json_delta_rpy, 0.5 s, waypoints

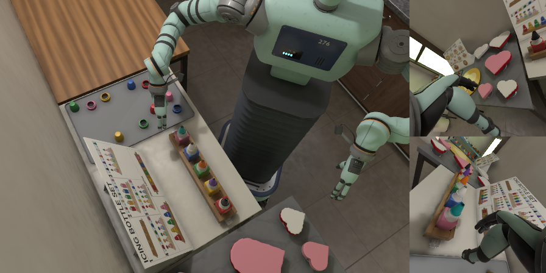R 295 -387 130, 0 0 -100, 94 33 0, 48, tips 13 9 104, 17 69 105, 4 69 105. L 374 209 245, 0 0 -100, -100 0 0, 81, tips 13 10 103, 18 -89 104, 3 -90 105. Base. Camera 800 -135 1137, -44 -8 -90, -31 95 7

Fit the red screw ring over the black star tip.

{"right": {"position": {"x": -69.9, "y": -113.2, "z": -35.1}, "rotation": {"roll": -0.4, "pitch": 0.0, "yaw": 19.0}, "thumb": {"thumb_x": 0.2, "thumb_y": 0.0, "thumb_z": 0.0}, "index": {"index_x": 0.0, "index_y": 0.2, "index_z": 0.0}, "middle": {"middle_x": 0.0, "middle_y": 0.1, "middle_z": 0.0}}, "left": {"position": {"x": 0.0, "y": -0.1, "z": 0.0}, "rotation": {"roll": 0.0, "pitch": -0.1, "yaw": 0.0}}, "base": {"forward": 0.2, "left": 0.1, "turn_left": 0.0}}
